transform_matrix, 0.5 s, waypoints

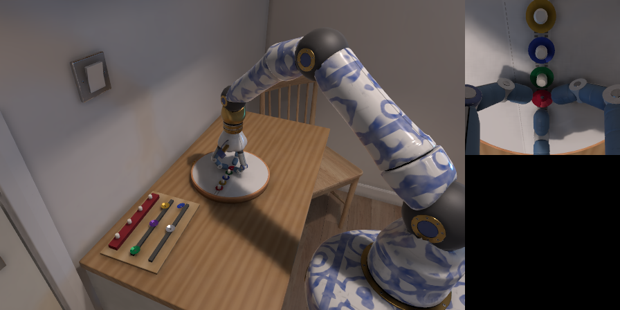R 564 -219 26, 0 0 -100, 92 -39 0, 24, tips 0 -20 132, 17 10 132, -18 9 132. Base. Camera 204 462 626, 38 -72 -58, -88 -48 3
matrix: 0.386 0.922 -0.003 0.564 0.922 -0.386 -0.002 -0.219 -0.003 -0.002 -1.000 0.026; gripper: 0.024; thumb: 0.000 -0.020 0.132; index: 0.017 0.010 0.132; middle: -0.018 0.009 0.132
base: 0.000 0.000 0.000

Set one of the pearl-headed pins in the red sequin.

matrix: 0.319 0.932 0.170 0.578 0.948 -0.313 -0.065 -0.195 -0.007 0.182 -0.983 0.071; gripper: 0.025; thumb: 0.000 -0.021 0.132; index: 0.018 0.011 0.132; middle: -0.018 0.010 0.132
